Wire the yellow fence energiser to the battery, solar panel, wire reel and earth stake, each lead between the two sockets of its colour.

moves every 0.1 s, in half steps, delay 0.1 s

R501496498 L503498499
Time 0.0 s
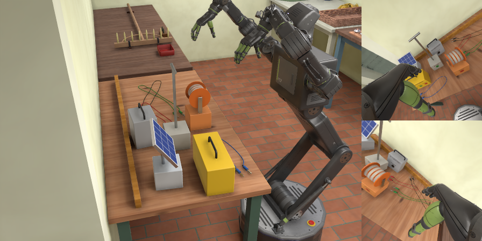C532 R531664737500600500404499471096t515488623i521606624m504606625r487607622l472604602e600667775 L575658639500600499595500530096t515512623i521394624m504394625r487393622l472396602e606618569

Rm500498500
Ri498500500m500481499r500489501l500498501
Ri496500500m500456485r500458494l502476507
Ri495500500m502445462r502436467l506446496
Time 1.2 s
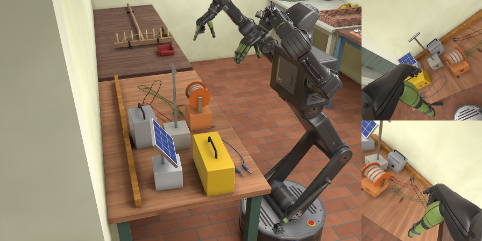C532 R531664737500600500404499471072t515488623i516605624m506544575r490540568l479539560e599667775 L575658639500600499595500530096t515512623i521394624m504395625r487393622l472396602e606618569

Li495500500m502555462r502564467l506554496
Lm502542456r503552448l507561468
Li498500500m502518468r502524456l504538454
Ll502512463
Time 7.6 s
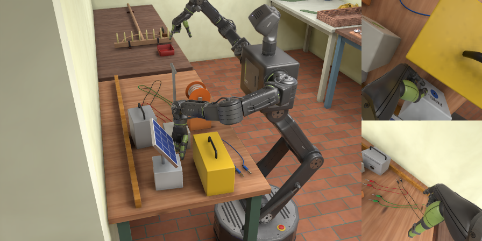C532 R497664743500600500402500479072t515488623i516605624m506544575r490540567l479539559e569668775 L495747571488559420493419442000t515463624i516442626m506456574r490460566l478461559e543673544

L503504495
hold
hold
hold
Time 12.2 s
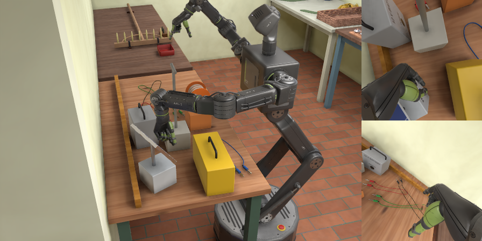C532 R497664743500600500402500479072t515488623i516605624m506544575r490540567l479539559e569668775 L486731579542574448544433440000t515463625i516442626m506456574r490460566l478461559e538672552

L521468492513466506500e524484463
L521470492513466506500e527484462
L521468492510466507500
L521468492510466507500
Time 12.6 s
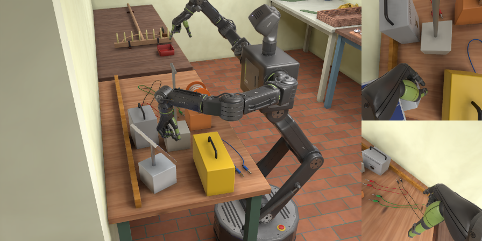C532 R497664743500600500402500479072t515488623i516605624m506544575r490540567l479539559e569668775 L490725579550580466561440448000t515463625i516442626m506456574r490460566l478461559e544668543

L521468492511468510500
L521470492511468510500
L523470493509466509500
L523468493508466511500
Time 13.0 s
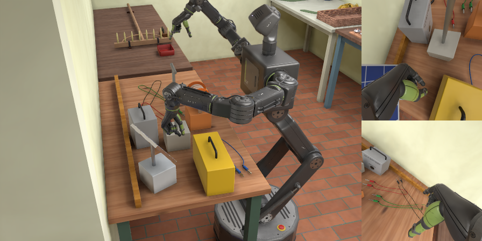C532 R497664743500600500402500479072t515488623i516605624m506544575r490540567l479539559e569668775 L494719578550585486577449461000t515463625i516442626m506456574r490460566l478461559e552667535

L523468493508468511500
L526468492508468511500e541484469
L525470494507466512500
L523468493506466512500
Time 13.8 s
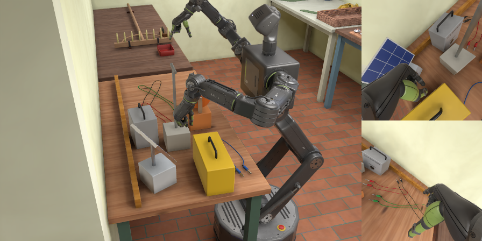C532 R497664743500600500402500479072t515488623i516605624m506544575r490540567l479539559e569668775 L503706577532593516594467501000t515463625i516442626m506456574r490460566l478461559e570662522

L525470494503466512500
L525470494502468514500
L527470495500468513500
L526468497500466513500
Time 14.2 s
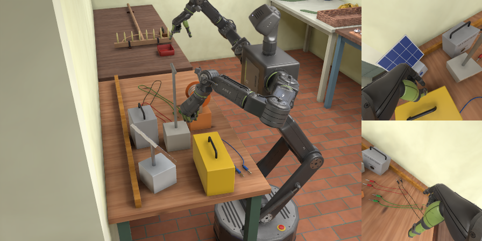C532 R497664743500600500402500479072t515488623i516605624m506544575r490540567l479539559e569668775 L508700577517596524594477524000t515463625i516442626m506456574r490460566l478461559e578661518

L526468497500466513500e522482495
L526470497498468513500e519480498
L526470497498468514500
L528470498498466514500
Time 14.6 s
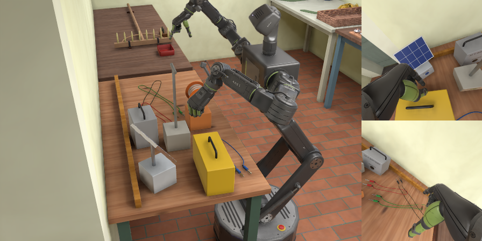C532 R498664743500600500402499479072t515488623i516605624m506544575r490540567l479539559e569668775 L513693576501597526587487548000t515463625i516442626m506456574r490460566l478461559e583657517

L528468498496466514500
L525468499495468511500
L521474499496472509500
L518480500497478507500
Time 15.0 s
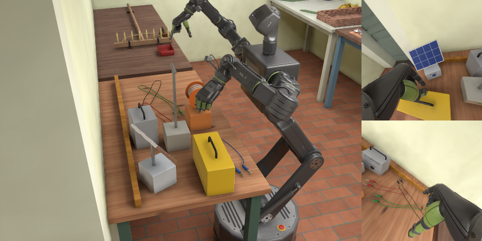C532 R498664743500600500402499479072t515488623i516605624m506544575r490540567l479539559e569668775 L517687576485597521573497568000t515463625i516442626m506456574r490460566l478461559e584653518

L511488501497488505500
L504494500
hold
hold
hold
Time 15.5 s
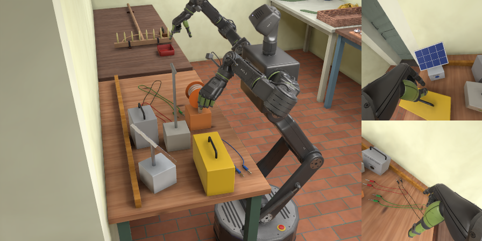C532 R498664743500600500402500479072t515488623i516605624m506544575r490540567l479539559e569668775 L519684576481596518568500573000t515463625i516442626m506456574r490460566l478461559e582651519

B496504497
B489511491
B480519483
B473526477
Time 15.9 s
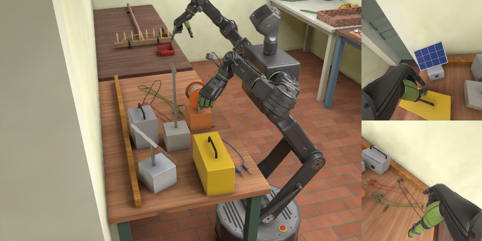C532 R501665744500600499402500481072t515488623i516605624m506544575r490540567l479539559e573668774 L520685576482597518569500572000t515463625i516442626m506456574r490460566l478461559e583651518

B466533472
B461538468
B457542464
B455545461
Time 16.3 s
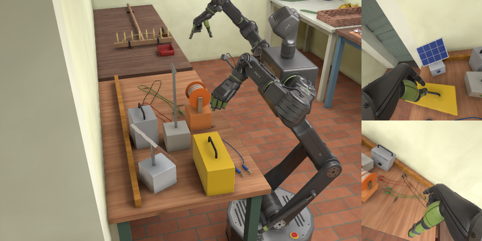C532 R531664740499600500401499490072t515488623i516605624m506544575r490540567l479539559e600668766 L534684572483596520575500566000t515463625i516442626m506456574r490460566l478461559e590651509

B454547460
B454547461
B455545462
B458542464
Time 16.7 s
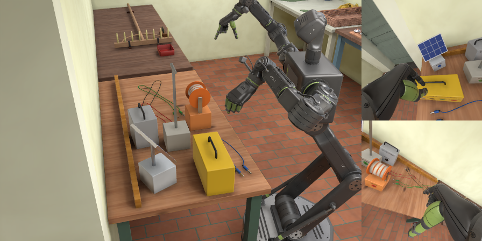C532 R570664731499600500400499503072t515488623i516605624m506544575r490540567l479539559e647668745 L551684564485596522584500555000t515463625i516442626m506456574r490460566l478461559e599651493

B462537468
B467532472
B474525478
B481518484
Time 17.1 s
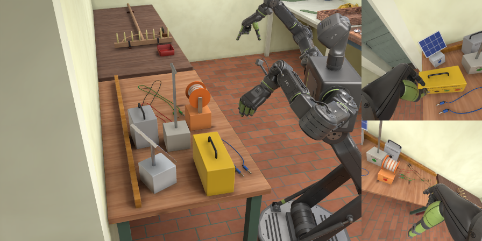C532 R596663722499600500401499512072t515488623i516605624m506544575r490540567l479539559e672668730 L562684557487596523588500547000t515463625i516442626m506456574r490460566l478461559e602651483

B489511490
B495506495
L496500505 B497508494
B494518486
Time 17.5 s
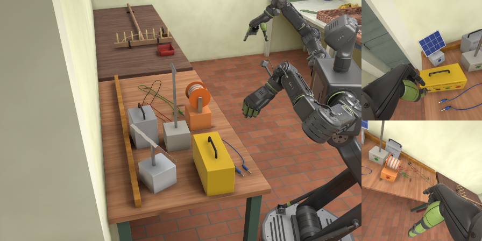C532 R600664720499600500401499514072t515488623i516605624m506544575r490540567l479539559e678668726 L563684556488596523589500546000t515463625i516442626m506456574r490460566l478461559e603651481

B489530475
B485541467
B482550461
B480556456
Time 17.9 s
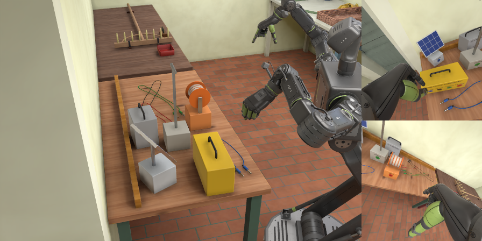C532 R614664711500600500402500522072t515488623i516605624m506544575r490540567l479539559e689668713 L563684550490597524592500538000t515463625i516442626m506456574r490460566l478461559e599651472

B479559453
B480560452
B481558453
B482554457
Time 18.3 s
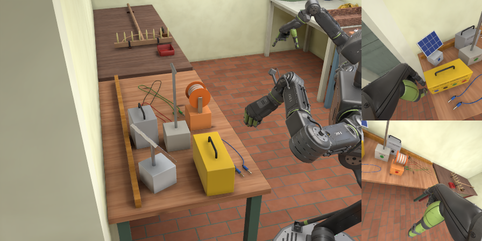C532 R636664690499600500407499536072t515488623i516605624m506544575r490540567l479539559e710668682 L563684538493596525597500525000t515463625i516442626m506456574r490460566l478461559e587651457

B484548462
B486539469
B489529476
B493518485
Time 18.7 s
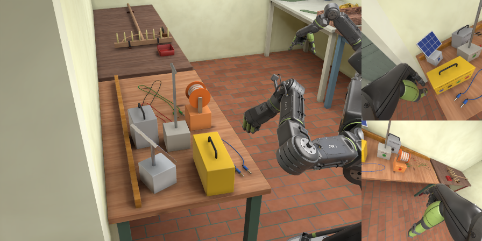C532 R650663671499600501411499546072t515488623i516605624m506544575r490540567l479539559e724668654 L561685528496596526599500514000t515463625i516442626m506456574r490460566l478461559e575651446

hold
hold
hold
hold
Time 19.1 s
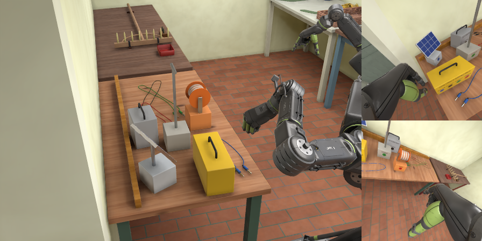C532 R652664670499600500412499547072t515488623i516605624m506544575r490540567l479539559e727668648 L561684529497597526599500512000t515463625i516442626m506456574r490460566l478461559e572650444

hold
hold
hold
hold
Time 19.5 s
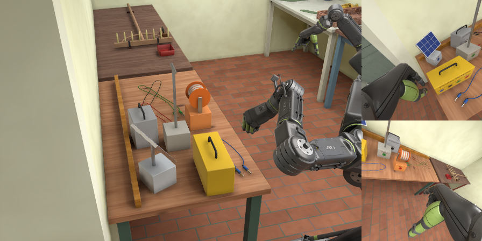C532 R652664670499600500412499547072t515488623i516605624m506544575r490540567l479539559e727668648 L561685528497596526599500512000t515463625i516442626m506456574r490460566l478461559e573651444

hold
hold
R489508486499496502500t500502501i500498501r500500499e506496496
R476520471499492502500t500508502i500492502m500500498r500501498l500500499e513488491
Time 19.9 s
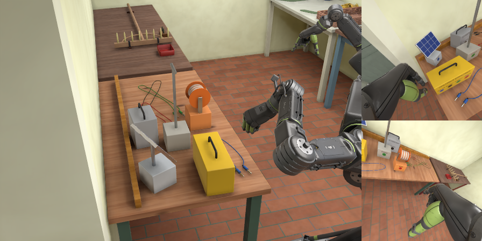C532 R652664670499600500412499547072t515488623i516605624m506544575r490540567l479539559e727668648 L561685529497597526599500512000t515463625i516442626m506456574r490460566l478461559e573651444

R461532455496488503500t500507502i500494502m500500499r500500499l500501500e512492493
R450542443494486504500t500520504i500481504m500500497r500500497l500501498e503502499
R442548439493484506500t500501500i500497500m500500501r500500501l500500501
R439552438493482506500t500505501i500492501m500499499r500500499l500500499
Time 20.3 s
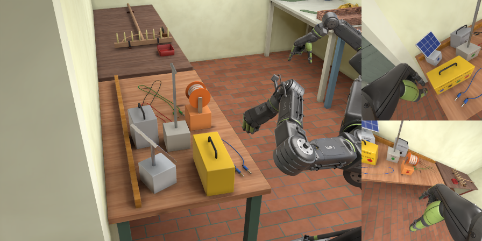C532 R643673660498600497408499539052t515501626i516592627m506544573r490540565l479540558e729667647 L561685529497597526599500512000t515463625i516442626m506456574r490460566l478461559e573651444

R438550435495480506500t500494498i500507498m500500502r500500501l500500501
R438552435494480504500t500498498m500500501
R440552436494482504500i499509497r500500501
R440552436494482504500t500501499i500501498e445548523
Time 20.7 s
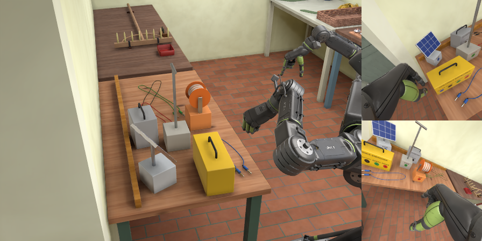C532 R629685646496600492403498525054t515498625i516592628m506544574r490540566l478539559e722674651 L561684529497597526599500512000t515463625i516442626m506456574r490460566l478461559e573651444

R440550436494482504500t500502500e442550519
R440550436493482506500t500513501i500495501m500500498r500500498l501500499e436554514
R440550436494482504500t500505500i500503499m501500500r500501500l501500501e433556510
R441552437492482503500t500504500i500497499m500500501r500500501
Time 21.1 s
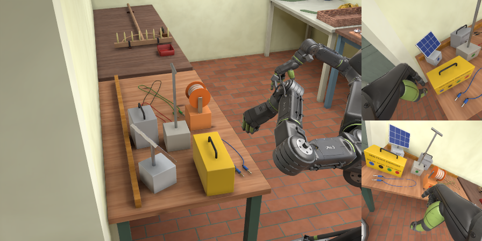C532 R615697632494599486401496511048t515505625i515591627m506544573r490540565l479539559e708685655 L561685529497597526599500512000t515463625i516442626m506456574r490460566l478461559e573651444

R441550437492480503500t500501500i500498498m500500501r500500501
R441552437494480504500t500503500
R440550436494482504500i500495499
R441552437492482503500t500503500i500492500
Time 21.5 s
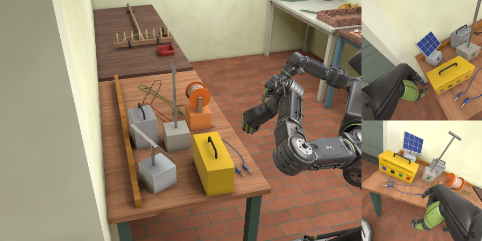C532 R602708618495598480400495497044t515507625i515589626m506544574r490540566l479539560e693697655 L560685529497597526599500512000t515463625i516442626m506456574r490460566l478461559e573651444

R441550437492482503500t500503500i500496500
R441552439495482502500i500496500
R439552438495482502500t500503500i500496500
R439552438493482501500t500508500
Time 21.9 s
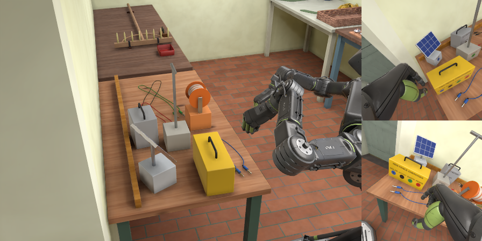C532 R589720605498597474402493483037t515510625i515582626m506544574r490540566l479539560e678707651 L560685528497597526599500512000t515463625i516442626m506456574r490460566l478461559e573651444

R439550438493482501500t500503500i500495500
R441550439493482501500t500508500i500495500
R441550439492482503500t500503500i500494500
R441552439493482501500t500504500i500494500
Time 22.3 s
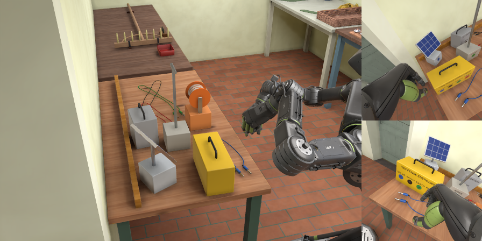C532 R575732591502595469405492470028t515517625i515576626m506544574r490540566l479539560e663716642 L560685528497597526599500512000t515463625i516442626m506456574r490460566l478461559e573651444

R441552439493482501500t500504500i500495500
R441550439493482501500t500505500i500494500
R445550443493484501500t500505500
R452548448496486500500t500503499i500497499
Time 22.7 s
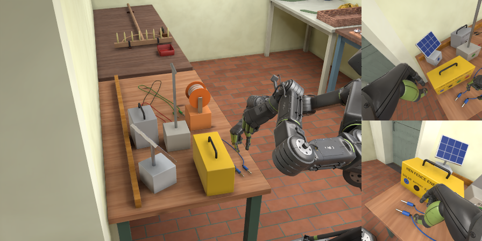C532 R562744577508593464410491457019t515522625i516569626m506544574r490540566l479539560e650721631 L560685528497597526599500512000t515463625i516442626m506456574r490460566l478461559e573651444

R471542459497492501500t500509498i500491498m500500498r500500498l500500498
R489532473t499502500i499500500m500500501r500500499l500499500
R499518488m500500501r500500501
Rm500500501r500500501l500500501
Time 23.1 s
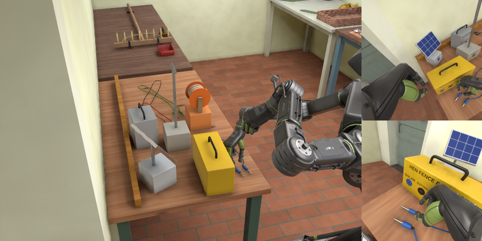C532 R556753569510592463413490453012t515527624i515565625m506544574r490540565l479539559e643723622 L560685528497596526599500512000t515463625i516442626m506456574r490460566l478461559e573651444

hold
R502498501500500500500
hold
R504500500t500502500i500499500
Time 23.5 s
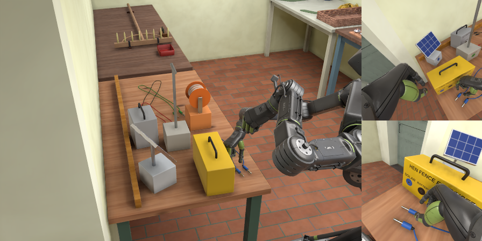C532 R556753569509592463413490453015t515526625i515567626m506544574r490540566l479539560e643724621 L560685528497596526599500512000t515463625i516442626m506456574r490460566l478461559e573650444

R507514499500502500500
R509530495500504500500
R508536493500504500500i500499500
R508534493499504502500
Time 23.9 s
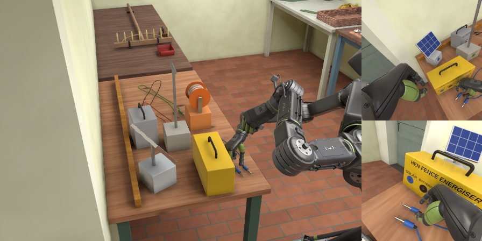C532 R557758568509592463412490454012t515527625i515566626m506544574r490540566l479539560e644725621 L560685528497596526599500512000t515463625i516442626m506456574r490460566l478461559e573651444

R506530492
R505524494
R504518495
hold
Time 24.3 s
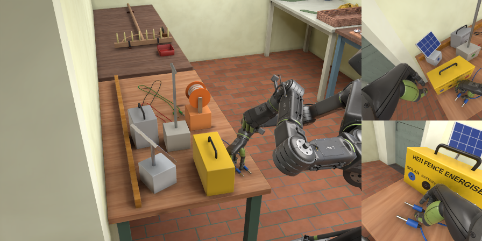C532 R557762567507592462411489456012t515527624i515566626m506544574r490540566l479539560e646728619 L561684528497596526599500512000t515463625i516442626m506456574r490460566l478461559e573650444

hold
Rt499500500
R504516495
R504514495
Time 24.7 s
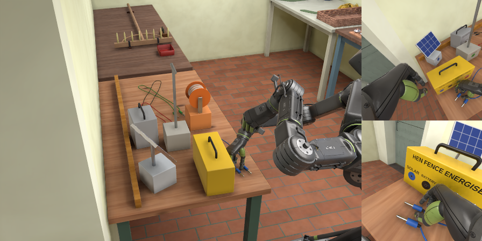C532 R557762567508592462411489456012t516527624i515566626m506544574r490540566l479539560e645728619 L561685528497596526599500512000t515463625i516442626m506456574r490460566l478461559e573651444

R504510495t499505500i501494500
Rt499504500
Rt499504500i500494500
Rt499504500i500494500
Ri500494500
